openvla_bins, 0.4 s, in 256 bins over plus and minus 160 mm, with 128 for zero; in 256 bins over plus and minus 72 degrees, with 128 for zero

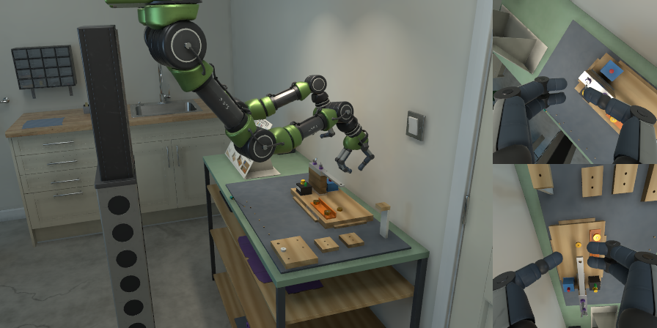R 388 26 1532, 3 94 34, -96 12 -25, 32, tips 0 -25 129, 12 24 130, -12 24 130. L 304 -122 1809, -9 70 71, 73 53 -43, 22, tips 0 20 130, 12 -19 130, -12 -19 131. Base. Camera 778, -3 -94 -34

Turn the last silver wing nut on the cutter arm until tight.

128 128 128 128 128 128 65 128 128 128 128 128 128 128 128 128 131 129 98 105 96 103 46 128 128 128 128 128 128 128 128 128 128 128 128
